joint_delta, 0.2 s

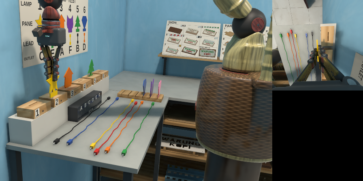R joints -25 49 14 55 0 62 114, 737 324 241, 0 -1 -100, 100 2 0, 4. Torso joints 342. Base. Camera 206 1171 471, 23 -94 -27, -97 -25 6

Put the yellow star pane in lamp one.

R491586455403503552508496 B500500500
